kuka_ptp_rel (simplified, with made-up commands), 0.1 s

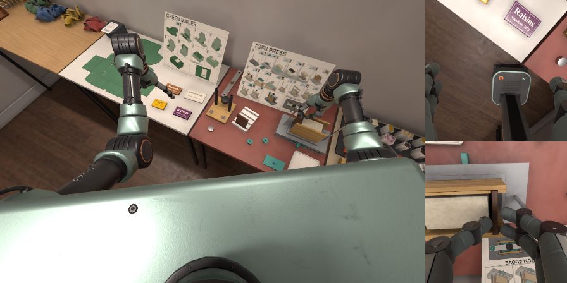R joints 15 39 74 39 -92 -68, 482 -501 165, 2 4 -100, 52 85 5, 9, tips 0 -14 144, 12 12 146, -12 12 147. L joints 37 -6 76 -5 -113 92, 589 193 266, 0 0 -100, 0 -100 0, 126, tips 0 75 145, 12 -74 147, -12 -74 147. Torso joints 945. Base. Camera 113 -8 832, 39 -4 -92, -11 -99 0

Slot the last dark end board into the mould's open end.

R: PTP_REL {A1 -0.02, A2 0.03, A3 0.05, A4 0.03, A5 -0.01, A6 0.03}
R: GRIP(11.2)
